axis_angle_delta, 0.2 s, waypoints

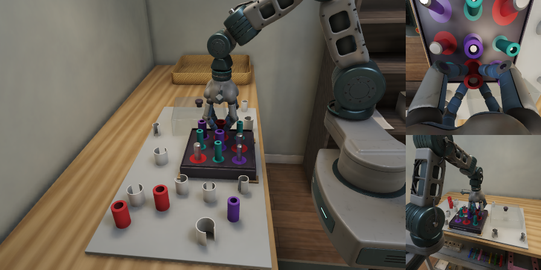R 425 -255 109, 2 -3 -100, 71 -70 3, 37, tips 0 -27 158, 27 0 158, 0 28 158, -28 0 157. Base. Camera 370 536 552, 12 -84 -52, -99 -12 -4

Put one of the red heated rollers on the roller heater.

position: 0.2 0.2 2.4; gripper: 5.6; thumb: 0.0 -1.1 -0.1; index: 1.1 0.0 -0.1; middle: 0.0 1.0 -0.1; ring: -1.0 0.0 0.0
